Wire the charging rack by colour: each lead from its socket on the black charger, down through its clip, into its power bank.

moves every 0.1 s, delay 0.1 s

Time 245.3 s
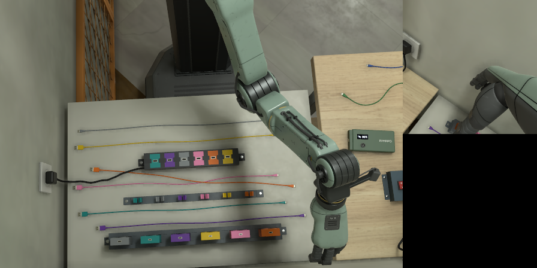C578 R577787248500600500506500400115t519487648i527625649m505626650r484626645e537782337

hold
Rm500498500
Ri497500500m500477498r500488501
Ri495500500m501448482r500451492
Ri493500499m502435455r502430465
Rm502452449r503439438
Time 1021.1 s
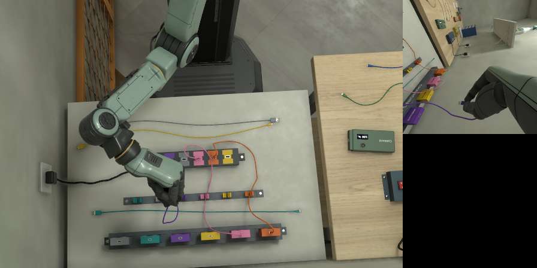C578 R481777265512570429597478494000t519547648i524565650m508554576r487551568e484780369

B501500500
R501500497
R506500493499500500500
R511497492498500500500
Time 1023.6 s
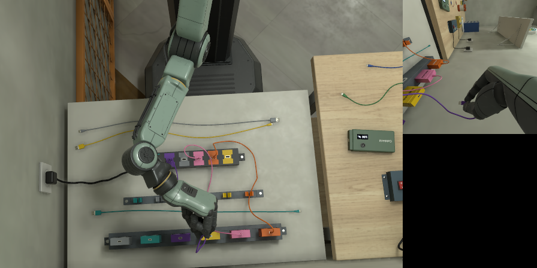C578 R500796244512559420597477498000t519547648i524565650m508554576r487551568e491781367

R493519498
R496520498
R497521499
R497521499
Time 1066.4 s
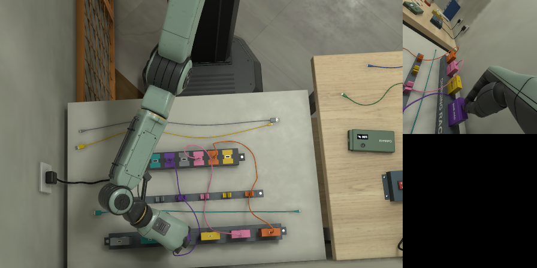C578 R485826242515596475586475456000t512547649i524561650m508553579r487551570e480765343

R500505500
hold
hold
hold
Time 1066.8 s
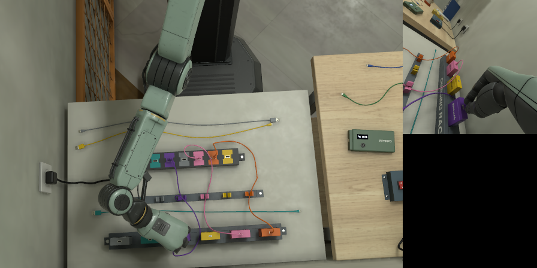C578 R485826242515596475586475456000t512547649i524561650m508554577r487552568e480765343

R501504500501497500500t509516496i501489496m500500499
R502504499500495501500t509515497i501490497
R502504499500495501500t508514497i500491497
R502504499500495501500t508513497i500492497
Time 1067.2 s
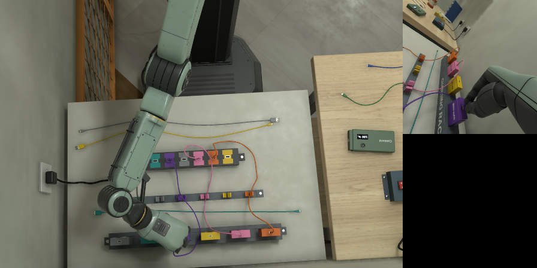C578 R485826241515596475589476461000t512547649i523562650m508554576r487552567e479764341

R502504499500494501500m500500501r500500501
R501504500501494501500
R501504500501495501500t508512497i501492497m500499502r500499502
R501504500500495501500
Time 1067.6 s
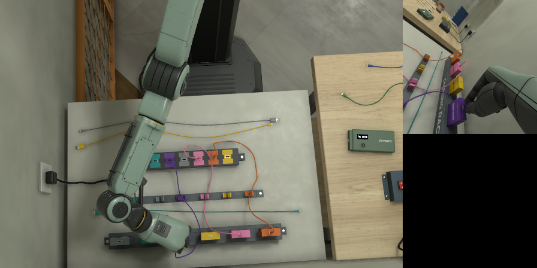C578 R486826241515596476592477468000t511547649i522562650m508554577r487552568e478760337

Rt508511498
Rm500500501r500500501
hold
Rm500500501
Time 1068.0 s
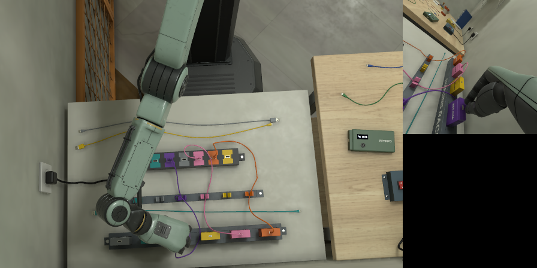C578 R486826241515596476593478471000t511546650i522561650m508553578r487551570e478759336

Ri501493498m500500501
R500504501499498502500t508509498i501496499m500500503r500499503
R499504501498495504500t508503499i500501500m500500507r500499506
R499504501497493505500t508499499i500504500m500499509r500498508
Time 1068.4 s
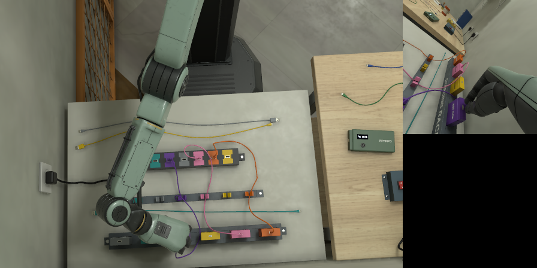C578 R485826241514596476594480473000t512547649i522564651m508553581r487550572e478759337

R500504500496493505500t507498499i499504499m500500507r500499506
R500504501495493506500t508499499i499506499m500500504r500499504
R500502501495492506500t506501499i499504497
R501501500495493505500t505501500
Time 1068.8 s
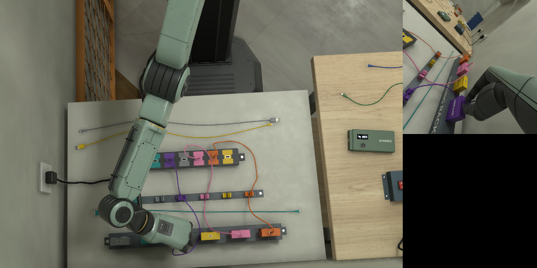C578 R485827241508595471598487485000t519544648i522569650m508553589r487549579e480760337

R501500500496495504500t501500500i500501499m500500501
R501500501498497503500t499504499i500496500m500500499r500500499
Rt498509497i501491498m500500496r500500496
Rt500510497i502489498
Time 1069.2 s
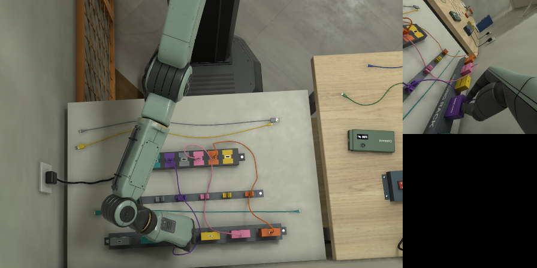C578 R485827242505594467599492492000t521545648i522569649m508553588r487548579e481761338

Rt500510497m500500496r500500496
Rm500500496r500500497
Ri501491497m500500496r500500497
R500501499m500500496r500500497
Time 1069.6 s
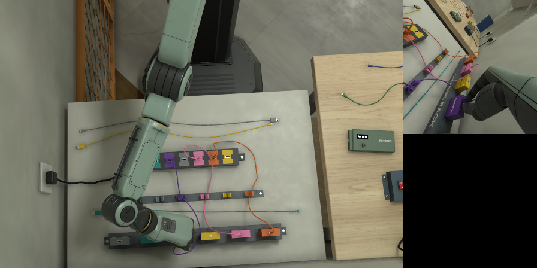C578 R485827242505594467599492492000t520546648i522567650m508553583r487548574e481761338

Rm500500496r500501497
Rt501513495i502487495r500501497
Rt501514495i502486495m500500497r500501497
R499501499m500501497r500501497
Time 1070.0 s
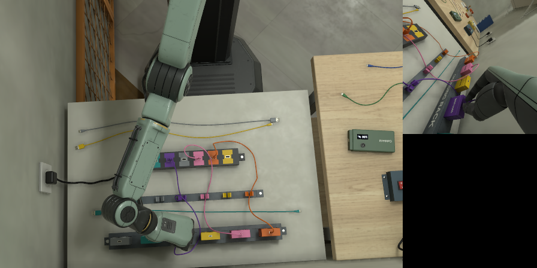C578 R485827241505594467599491492000t520546648i522567649m508553579r487549570e481761338

Rt502514495r500501498
R499501498
R499502499r500502499
R499503499
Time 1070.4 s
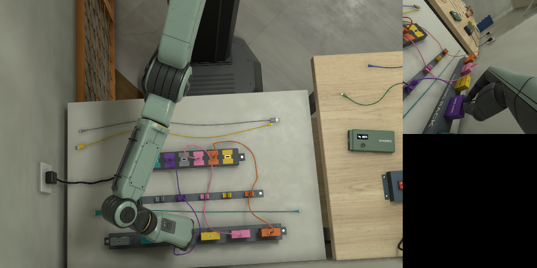C578 R485827241505594467599491492000t519546648i522567649m508554576r487551568e480760337

hold
R500503499
hold
hold
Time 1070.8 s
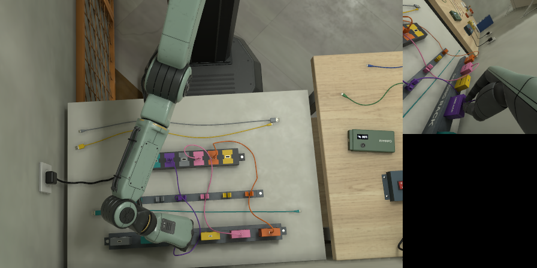C578 R485827241505594467599491492000t519546648i522567649m508554576r487552567e480760337

hold
R500503500502500499500t502519493i503481492
R499503500503500499500t503520493i504480492
R499503499504500499500
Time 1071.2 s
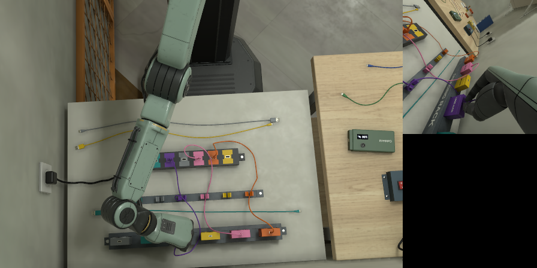C578 R485827241506595468599491492000t519546648i522567649m508554576r487552567e480759335

R500503498504500498500
R500503498505500498500
R499503499505500499500
R500504499503499499500
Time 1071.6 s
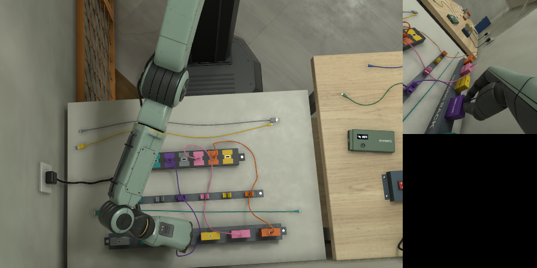C578 R485827240509596474599489491000t519547648i525567650m508554576r487552567e478753331

hold
R500505500501500500500
R500506500
hold
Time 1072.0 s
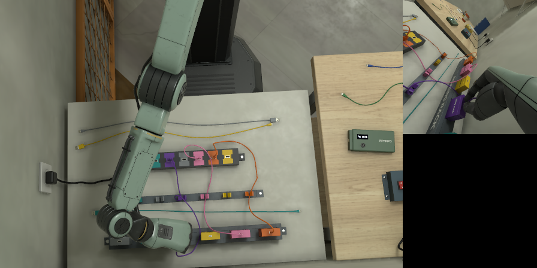C578 R485827240510597476599488491000t519548648i525567650m508554576r487552567e477751329

hold
hold
R500505499501502499500t503518493i501481492
R500505499501504499500
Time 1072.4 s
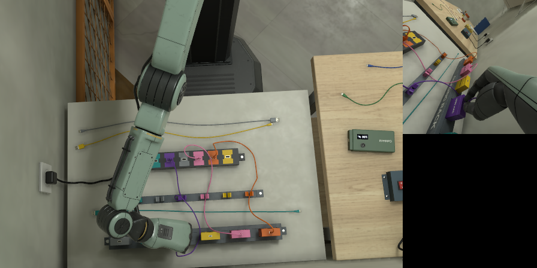C578 R485827240510597476599488491000t519548648i525567650m508554576r487552567e477751329

R500506500501505498500t503517494i500482493
R500506500500506498500
R500505499500506498500
R500505499501506498500
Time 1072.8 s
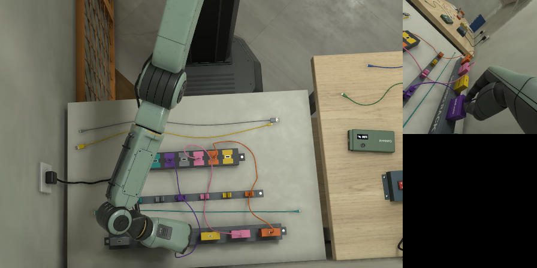C578 R485827240510596476597485483000t517548647i522568650m508554576r487552567e477755332

R499505499501505498500t504515494i503483493
R499505500500504498500t504515495i503483494
R500505500500503499500t504514495i503484494
R500505500t504515494i503482493
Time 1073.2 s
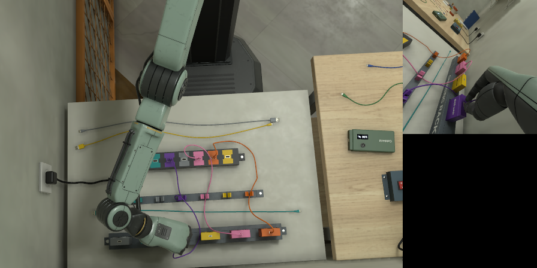C578 R484827240512596475596482476000t518548647i522568650m508554576r487552567e478757334

hold
hold
R500504500t504514496i503483494
R500503500i503485494
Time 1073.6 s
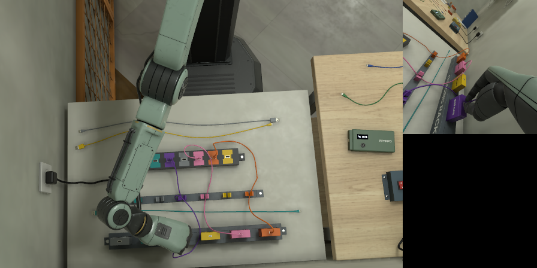C578 R485827240511596475595482476000t518547647i522568650m508554576r487552567e478757334

R500502500t503513496
R500502500i502486495
R500502500t503513496
Rt503512496i501487496
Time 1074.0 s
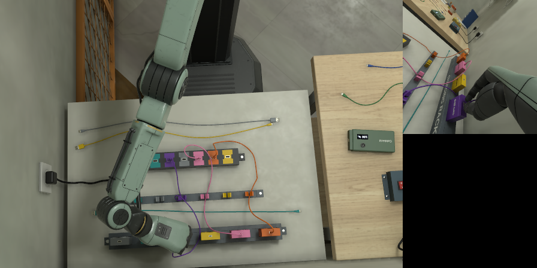C578 R484827240511596475595482476000t518547648i522567650m508554576r487552567e478758335

R501501500
hold
R500502500i502488495
Rt503510497i502489496
